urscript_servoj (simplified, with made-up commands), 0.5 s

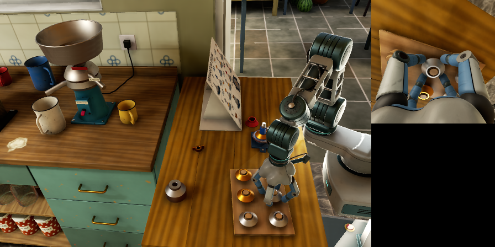R joints 28 -89 9 120 0 51 -12, 363 204 894, 0 0 -100, 30 95 0, 54, tips 0 -37 157, 37 0 157, 0 36 157, -36 0 157. Torso joints 544. Base. Camera 441 922 1769, 21 -75 -63, -97 -22 -7
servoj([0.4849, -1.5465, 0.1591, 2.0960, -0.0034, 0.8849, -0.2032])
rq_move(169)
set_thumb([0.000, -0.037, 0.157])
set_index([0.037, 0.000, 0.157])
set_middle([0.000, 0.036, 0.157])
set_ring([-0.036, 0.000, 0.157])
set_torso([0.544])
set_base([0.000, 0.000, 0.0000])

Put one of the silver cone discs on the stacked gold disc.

servoj([0.4732, -1.5339, 0.0935, 2.0539, -0.0040, 0.9925, -0.2033])
rq_move(194)
set_thumb([0.000, -0.032, 0.156])
set_index([0.029, 0.000, 0.155])
set_middle([0.000, 0.030, 0.155])
set_ring([-0.028, 0.000, 0.155])
set_base([0.000, 0.000, -0.0004])
